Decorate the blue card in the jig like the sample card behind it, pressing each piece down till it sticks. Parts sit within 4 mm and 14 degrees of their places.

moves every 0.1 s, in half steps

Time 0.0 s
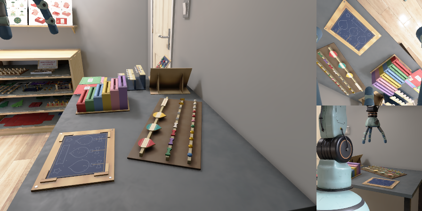C524 R424505356500600500459500591142t500418647i571541647m429541647e343415344

hold
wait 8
R503502501t500501500i499500500m501500500
R515510498t500512500i490494500m510494500
R531522497500502500500
R551536494t500511499i491495499m509495499
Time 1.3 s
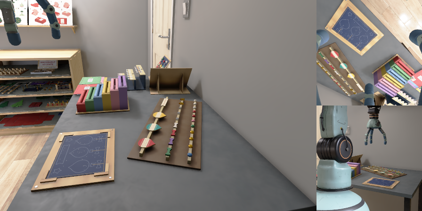C524 R428509356500600500459500591126t500429647i561535647m439535647e347415344

R567546491500502500500t500507499i491495499m509495499
R579554491500504500500t500506500i490495500m510495500
R585558492t500505500i490494500m510494500
R586560491499504498500t500506500i489494500m511494500
R588560490501506497500t500507500i490494500m510494500
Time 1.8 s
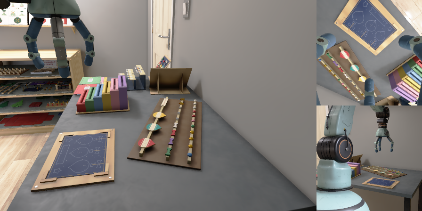C524 R450523353499600500462500593098t500439646i547528647m453528647e370422347

R588562490t500508500i490494500m510494500
R586560491499504498500t500508500i490494496m510494496
R577552492499504498500t500508500i490494493m510494493
R566546492t500509500i489494488m511494488
R549534495501502497500t500510499i489494489m511494489
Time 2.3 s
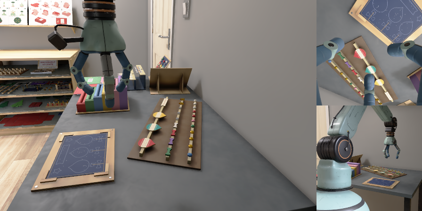C524 R471538351499600500465500594064t500452647i531518638m469518638e392436347

R533522496t500512494i490494493m510494493
R516512499t500512490i491494497m509494497
R504504500t500512488i495497499m505497499
Rt500511492i495497500m505497500
Rt500509495
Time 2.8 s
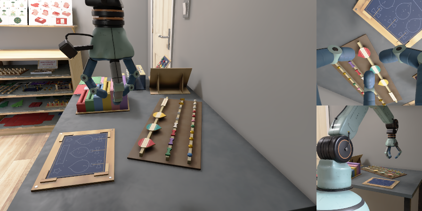C524 R474540350500600500466500594037t500469634i521512633m479512633e396440347

Rt500507498i498499500m502499500
Rt500505500
Rt500502501 B501502499
Rt500503500 B504505498
B507509496
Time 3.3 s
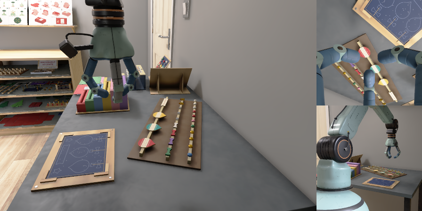C524 R474540351500600500466500594029t500477633i519511633m481511633e396439348

B510513495
B512517494
B514520492
B517523490
B519526489
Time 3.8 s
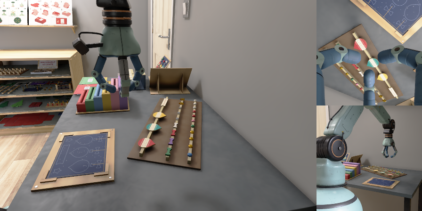C524 R477540360500600500469500595028t500478633i519511633m481511633e399439358

B521529488
B523531488
B525533487
B526535486
B527536485
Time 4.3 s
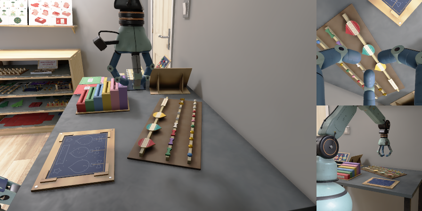C524 R482540373500600500473500596028t500478633i519511633m481511633e404439376

B528537484
B529538484
B529538484
B529539484
B528538485
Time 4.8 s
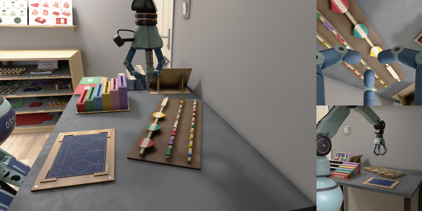C524 R490540391500600500479500598028t500478633i519511633m481511633e412439397

B527538485
B527536485
B526534486
B525533486
B523531487
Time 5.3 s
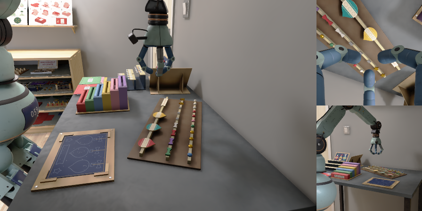C524 R498540406500600500485500599028t500478633i519511633m481511633e420439416

B521528488
B518525490
B516522491
B514519492
B512516494
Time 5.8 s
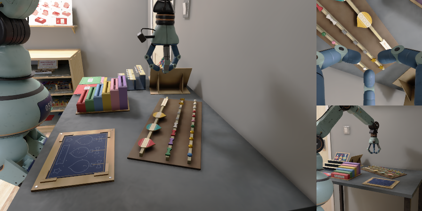C524 R503540415500600500488500599028t500478633i519511633m481511633e426439429

B509512496
B506508497
B503505498
hold
hold
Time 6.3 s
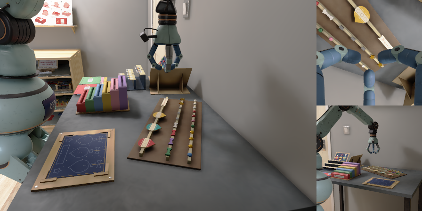C524 R505540418500600500489500599028t500478633i519511633m481511633e428439433

hold
hold
hold
R508514509
R519530519
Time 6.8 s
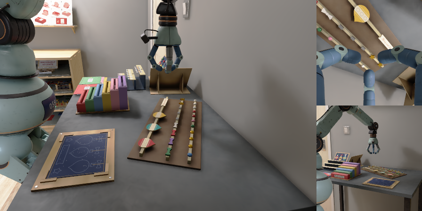C524 R506542419500600500489500599028t500478633i519511633m481511633e429440433

R530548529
R537558536
R542570545
R547576549
R545572545
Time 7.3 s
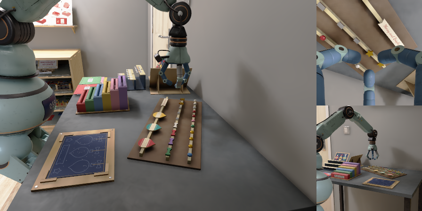C524 R517559430500600500489500599028t500478633i519511633m481511633e440453437

R538560538
R526542526502500499500
R518530517
R509516511
R502504503500500500500
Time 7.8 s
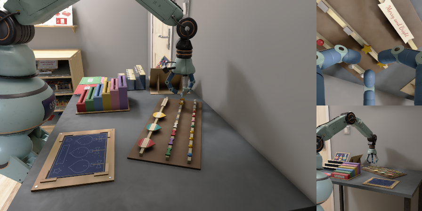C524 R522568435500600500489500599028t500478633i519511633m481511633e447463439

hold
hold
hold
hold
R502522499
R503544498
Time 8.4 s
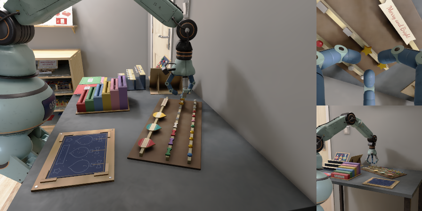C524 R522571435500600500489500599028t500478633i519511633m481511633e448464439

R504546500
R503534501
R500522500
R500514500
R500510500
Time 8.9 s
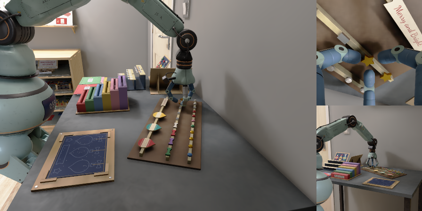C524 R523578435500600500489500599028t500478633i519511633m481511633e450469439

R500510500
hold
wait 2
R500500500t500504501i495497500m505497500
R500496500
hold
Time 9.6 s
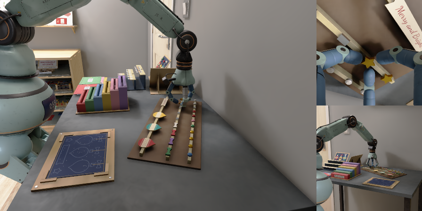C524 R523579435500600500489500599022t500481633i516509633m484509633e450470439

Rt500504500i495497500m505497500
Rt500504500
Rt500500499i499499499m501499499
Rt500501498i497498497m504498497
Rt500502497i496498496m505497496
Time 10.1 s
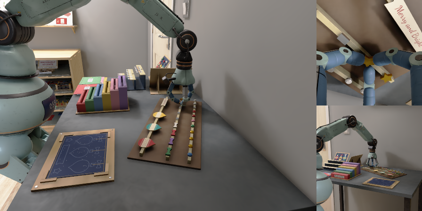C524 R523578435500600500489500599015t500484632i513507632m487508633e450470439

Rt500503498i495497497m506497496
R499496498t500502499i496498498m504498498
R500490500
R500480500
R499472498500502500500
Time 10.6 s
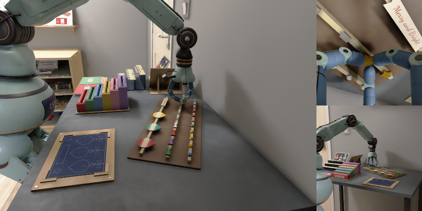C524 R523575435500600500489500599015t500484632i513507632m487507633e450468439

R489466490500516500500
R475460483500534500500
R457458468500550500500
R442460456500562500500
R432468448501568502500t500503499m504497497
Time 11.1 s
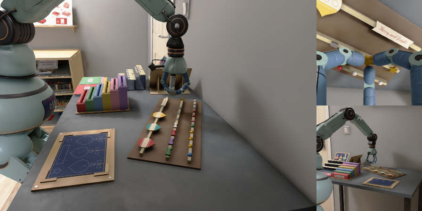C524 R514566428500600500524500597015t500484632i513507632m487507633e442456436

R426480445499570503500i495497497m505497497
R422490443499570503500
R421496441498570501500
R420500439500568500500
R421502441501568502500
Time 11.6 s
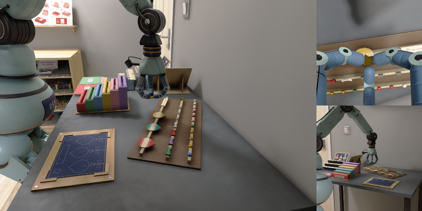C524 R490563412501600501582499557015t500484632i513507633m487507633e431442430

R420502439499568503500
R421504441498566501500
R418504440498568501500m504497497
R418504440499568503500m505497497
R420504439501568502500m504497497
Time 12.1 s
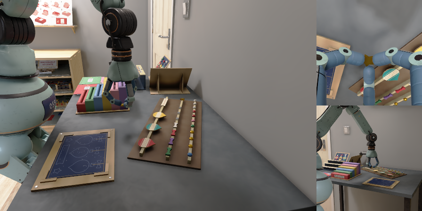C524 R468564396500600501600500496014t500484633i513507632m487507633e422435423

R421506441500566500500i496498497
R420506439498566501500i497498498m503498498
R418508440499568503500
R418510440499568503500
R421512441498566501500
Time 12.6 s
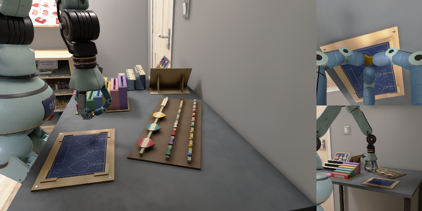C524 R448566381500600501582500443015t500484633i513507633m487507633e414432415

R429514447498560501500i496497497m504497497
R439516455498552501500i495497497
R457514468500538500500i496497497
R470512479500526500500i497498498m503498498
R486506490499514503500t500503498
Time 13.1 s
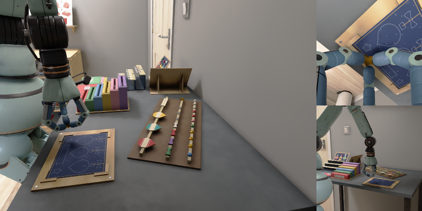C524 R434570371501600500550500414014t500484633i513507632m487507633e410433408

hold
hold
R500500500
R500504500
R498528501499500498500
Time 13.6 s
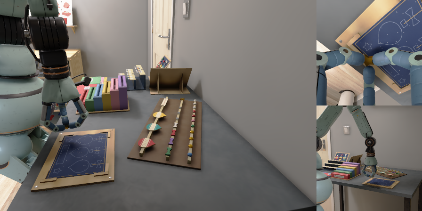C524 R433571370500600500548500412015t500484633i513507633m487507633e411433407

R497550502
R497548502
R498532501
R498522501
R498514501
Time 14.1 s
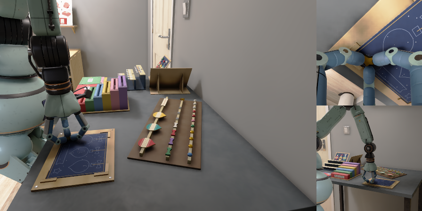C524 R433581371500600500548500412015t500484632i513507632m487507633e416439402

R500510500
R500508500
Ri496497497m504497497
Rt500503499i495497497
Rm505496497
hold
Rt500502500i496497498m504497498
R500504500t500501500i499499499m501499499
R500502500t500499500i501501500m499501500
R500500500t500497500i503502500m497502500
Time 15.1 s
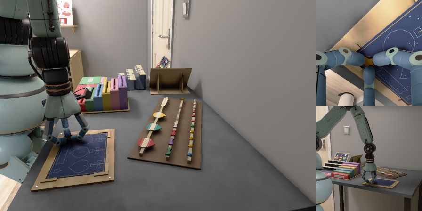C524 R433581371500600500548500412015t500484631i513508632m487508632e416439402

Rt500495500i505503500m495503500
Ri505503500m495503500
R500498500t500497501
R499490498
R502484496499500498500
